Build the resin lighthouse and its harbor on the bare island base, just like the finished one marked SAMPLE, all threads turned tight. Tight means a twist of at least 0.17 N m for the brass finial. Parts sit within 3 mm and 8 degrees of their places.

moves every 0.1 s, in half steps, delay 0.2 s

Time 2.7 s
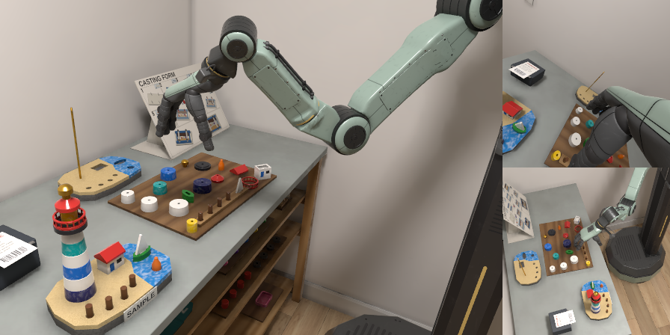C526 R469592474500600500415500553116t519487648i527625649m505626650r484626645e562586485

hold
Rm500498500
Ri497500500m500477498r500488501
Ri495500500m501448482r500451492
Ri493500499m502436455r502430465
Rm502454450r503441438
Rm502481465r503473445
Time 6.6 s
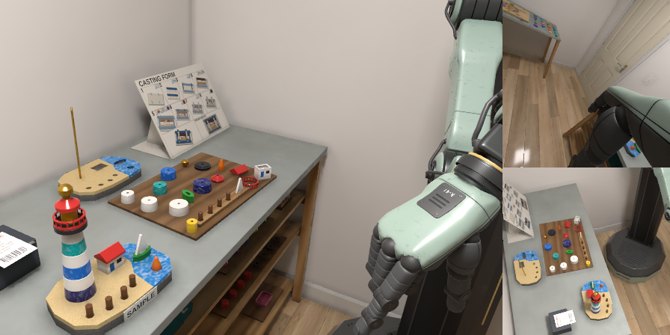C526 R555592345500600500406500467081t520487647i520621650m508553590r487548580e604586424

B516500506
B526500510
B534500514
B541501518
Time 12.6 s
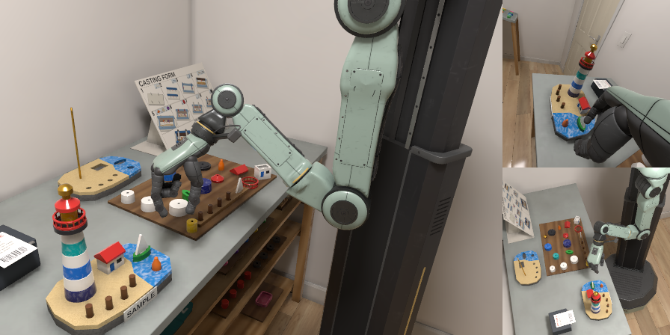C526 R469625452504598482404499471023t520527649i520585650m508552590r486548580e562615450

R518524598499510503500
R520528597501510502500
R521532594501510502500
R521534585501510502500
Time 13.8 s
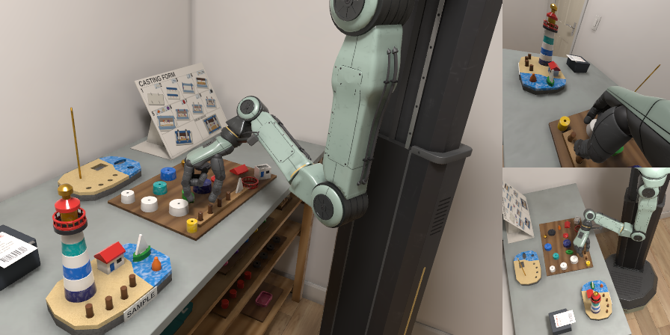C526 R477641494497598479401494486023t520527649i520585650m508552590r486548580e557615450

R500512491t500502500i500498500
R500526482501502502500t500506500i501494500
R501534484
R501534488t500505500i501494500
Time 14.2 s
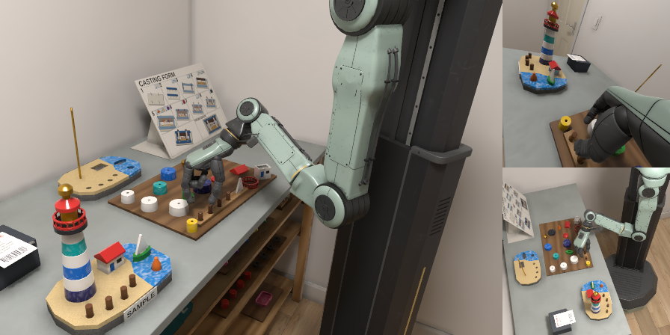C526 R477643493497598479401494486021t520528649i520584650m508552590r486548580e558615449

R499530494t500504500i501494500
R499522498t500504500i500495500
R500512500t500504500i500494500
Rt499505500i500495500
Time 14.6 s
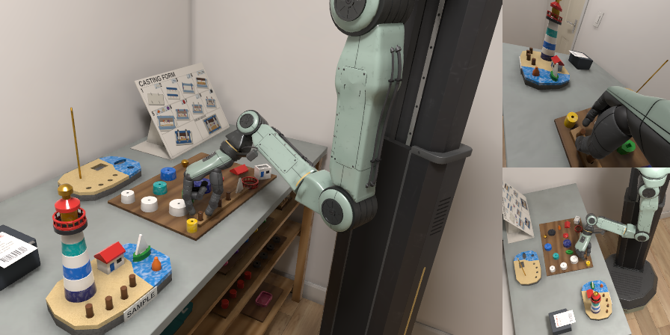C526 R477650491496598480401493487011t520535649i521576650m508552590r486548580e561615446

Rt500505500i501494500
Rt500505500i501494500
Rt500505500i501494500
Rt501505498i501494498m500500499r500500499
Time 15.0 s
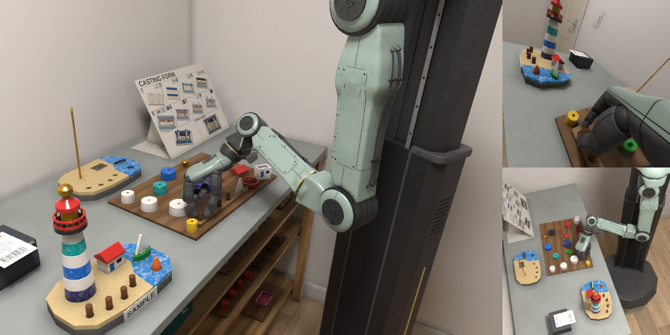C526 R477651491496598480401493487003t519540649i521570651m508552590r486548580e561615445

Rt501511496i502489495m500500496r500500496
Rt502516494i503485493
Rm500500496r500500496
Rm500500496r500500497
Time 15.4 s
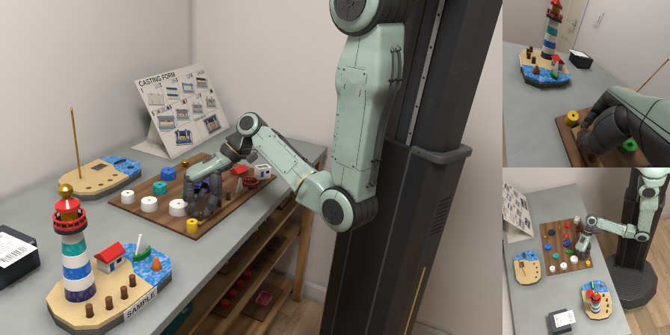C526 R477651491496598480401493487000t519541649i522568650m508553587r487549577e561615445

R500496500i501485495m500500496r500500497
R500492500m500500496r500500497
R500482500m500500496r500501497
R498472501
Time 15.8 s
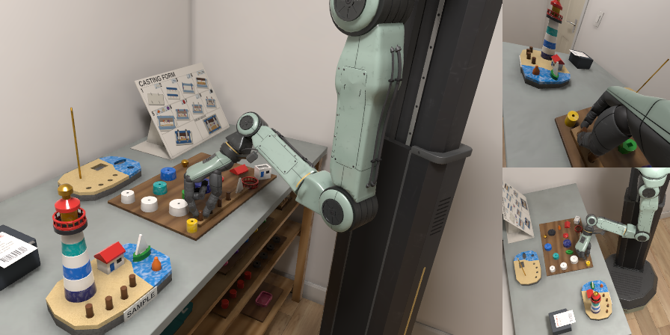C526 R477650491496598480401493487000t519542648i522568650m508553582r487549573e561615446

R485466505499502498500m500500497r500501497
R464464513499508498500m500500497r500501497
R439470520500512500500
R418476528500516500500m500501498r500501498
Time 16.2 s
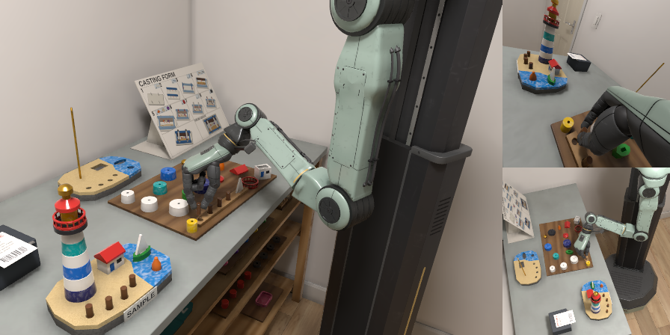C526 R475644492496598480401494488000t519542648i522568650m508553578r486550570e560615448

R407480533500520500500
R405482534501520502500
R405486532501520502500
R403490533501522502500
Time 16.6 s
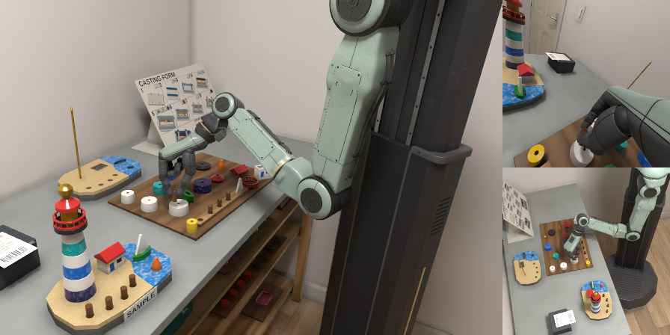C526 R454639499494598480400495503000t519542648i522568650m508554576r486551567e547614460

R402494536501522502500
R402496536501522502500
R403498533501522502500
R403500533501522502500
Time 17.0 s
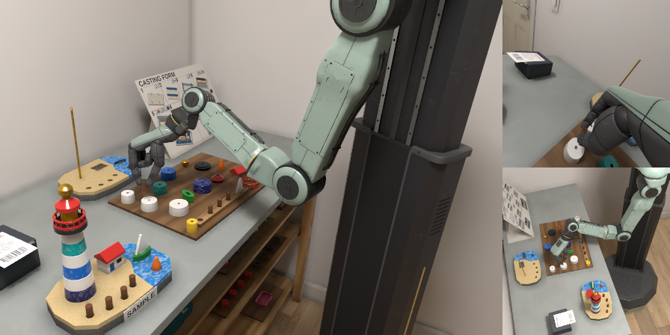C526 R434637506492598481402495517000t519542648i522568650m508554576r486551567e537612467

R404502535504520503500
R404504535504520503500
R409506532501520502500
R416508529501520502500
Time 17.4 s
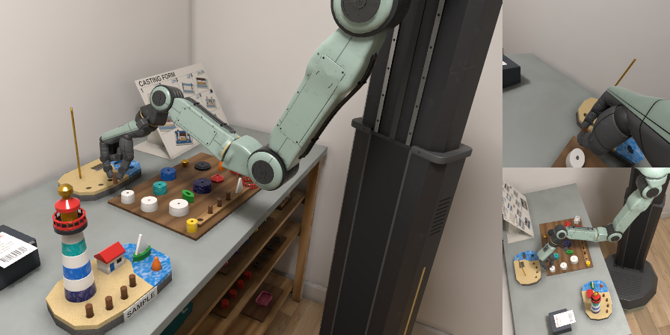C526 R410637514488598483406495534000t519542648i522568650m508554576r486551567e518604475

R433514523503516501500
R451518519503512501500
R474522510
R491524504t504514496r500501500
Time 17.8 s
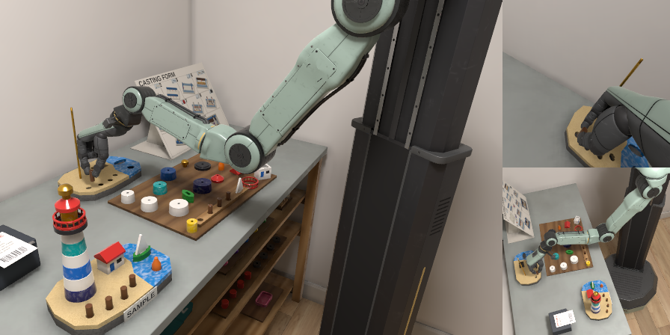C526 R395640519487598484410495544000t519542648i522568650m508554576r486551567e508599478

R501516502
hold
hold
hold
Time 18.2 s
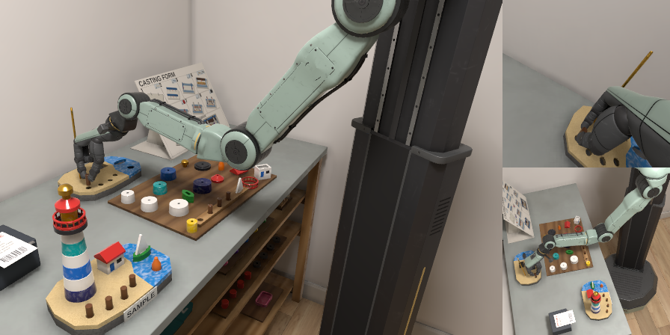C526 R393643520486598485411494545000t520541648i522568650m508554576r486552567e505597479

R498508501502500504500
R497514499501500506500
R499516498
R500514500
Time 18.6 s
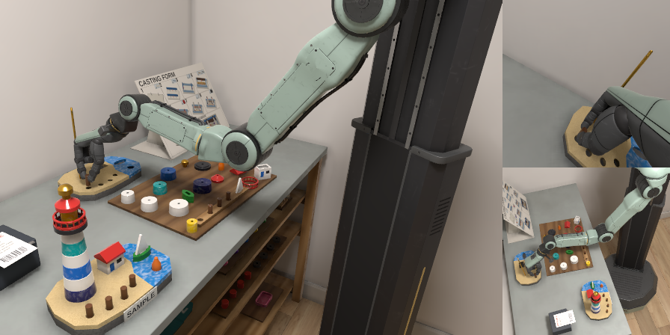C526 R392645520484598486411492545000t520541648i522568650m508554576r486552567e506598478

R500512500
R500512500
R500508500
hold
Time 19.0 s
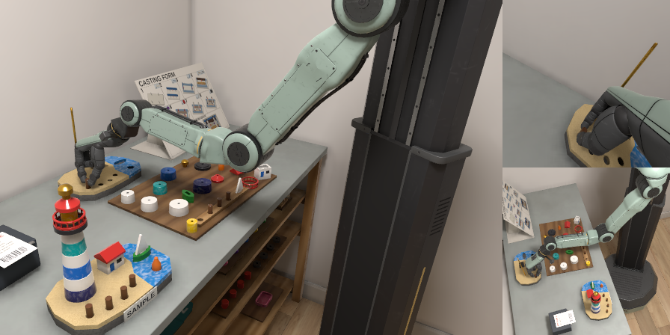C526 R392648520484598486411492545000t520541648i522568650m508554576r486552567e507598478

hold
Rt501511497i502489496
R500502500t501504499i501496499
Rt500499500i500501500
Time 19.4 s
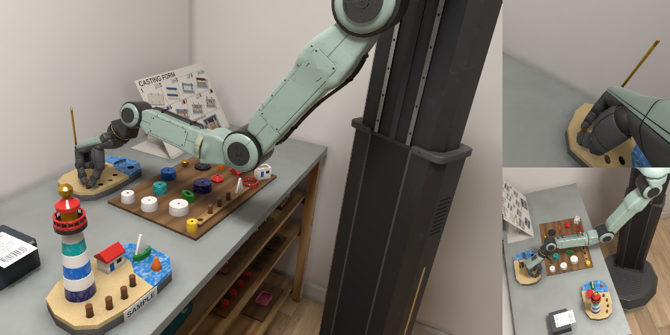C526 R392648520483598486411492545000t520541648i522568650m508554576r486552567e507598478

hold
Rt500499500
Ri500501500
Rt500497500i499503500
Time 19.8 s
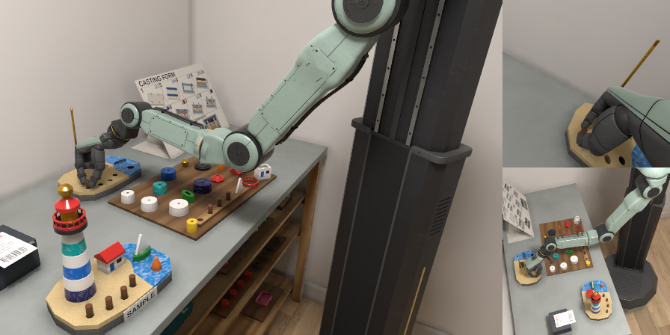C526 R392648520483598486411492545003t520540649i522569650m508554576r486552567e507598478

R501496497t500493500i498509500m500499503r500499503
R504480498t500490500i498511499m500497505r500499506
R508464498t500489500i499512500m500499509r500499506
R524466495502494499500t500493500i499508500m500500506r500499507
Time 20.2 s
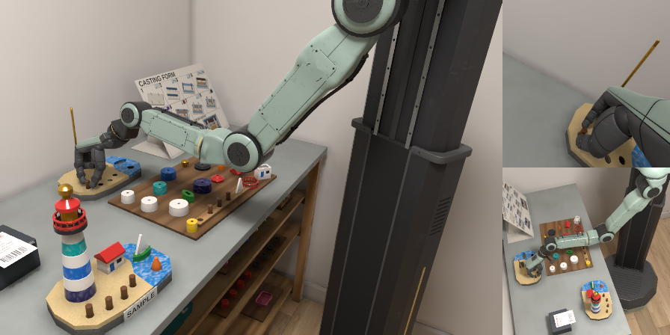C526 R393647520483598486411492545013t520533649i521577650m508552579r487551570e507598478

R542476491504486498500t500497500m500500503r500499506
R566484486504480498500m500500503r500498505
R587486483505476496500
R597490480505474496500m500500503
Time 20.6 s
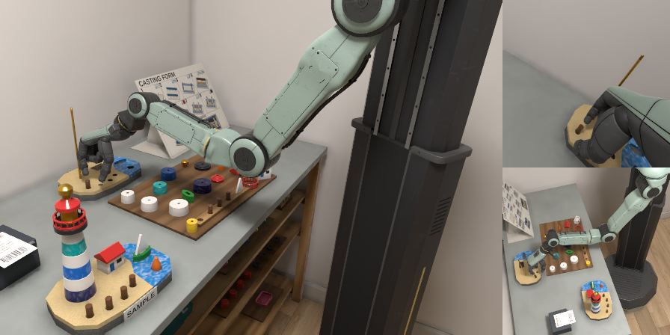C526 R400641519485598487408491539023t520527649i520585650m508552585r487550578e511600477

R599494480505472497500m500500503
R600496477505472497500
R600496477505472496500m500501502
R601496479505470496500
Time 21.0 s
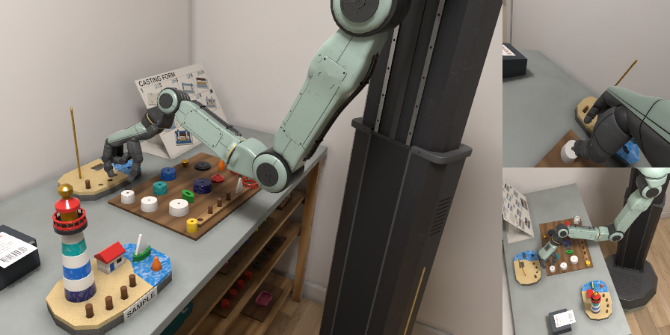C526 R421639514489599489402491520023t520527649i520586650m508551588r487548579e525607473

R601496481505470497500
R601498479505472497500
R602498478505472496500
R602498478505472497500
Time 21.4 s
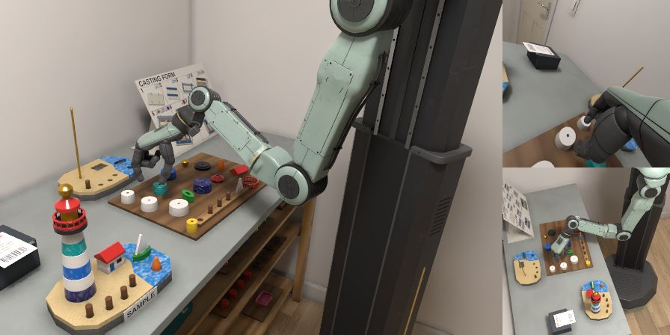C526 R444638509492599492400491498024t520527649i520586650m508552590r487548579e538612467

R601500479505472497500
R596502479504472498500
R591502481504474498500
R576506484504478498500
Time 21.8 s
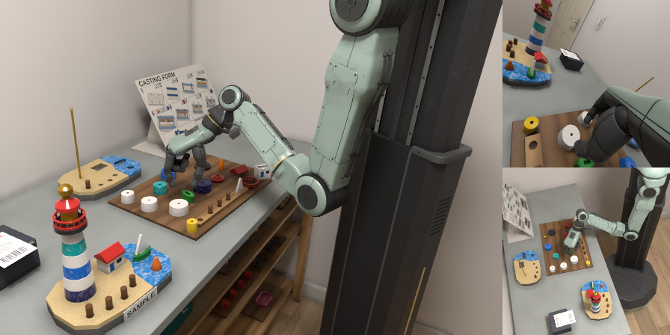C526 R469637504493600496404492474024t520527649i520586650m508552590r487548579e551615458

R558512488504482498500
R535518494
R514520498499496498500
R504514500
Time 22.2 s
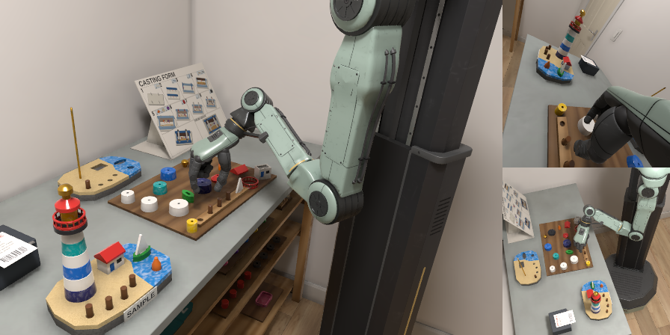C526 R481639501493600498408493462024t520527649i520586650m508552590r487548579e555615453

hold
hold
hold
R502514495t500504500i501496500
R503528492t500505500i501494500
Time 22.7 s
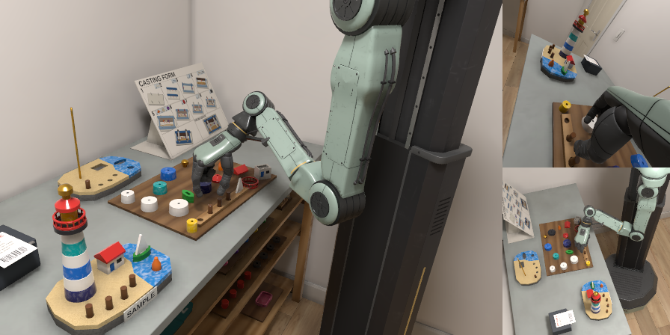C526 R482641501494600497408493461024t520527649i520586650m508552590r487548579e556615452

R503534492t500505500
R502534495502500499500t500504500i500494500
R501530497t500504500i500494500
R500522500t499504500i500494500
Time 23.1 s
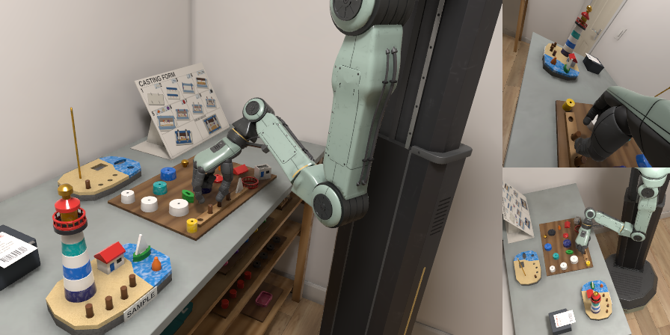C526 R483646500494600497408493461017t520531649i521580650m508552590r487548579e558615449

Rt500504500i501494500
R500502500t500504500i501494500
Rt500504500i501494500
Rt500504500i501494500
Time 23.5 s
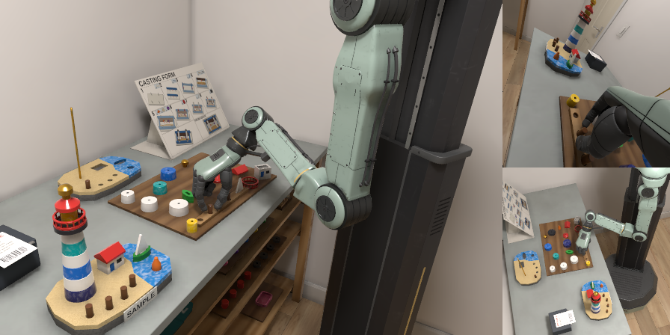C526 R483651500495600498408494461008t519536649i521573650m508552590r487548579e559615448

Rt500505500i501494500
Rt500503499i500496499
Rt500508497i501491496m500500497r500500498
Rt501513496i502486494m500499496r500500496
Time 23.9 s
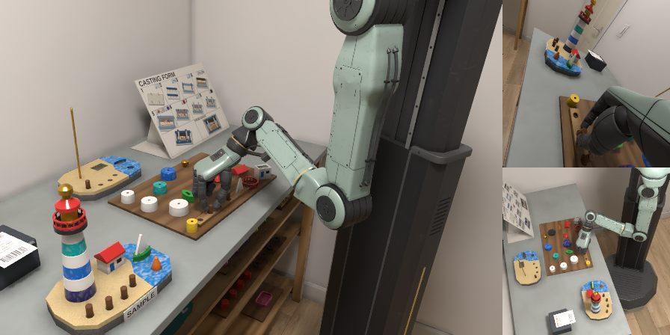C526 R483651500494600498408494461002t520540649i522568651m508552590r487548579e559615448

Rt502515495i503485494
Rt502515496m500500496r500500496
R500496500m500500496r500500497
R500492500m500500496r500500497
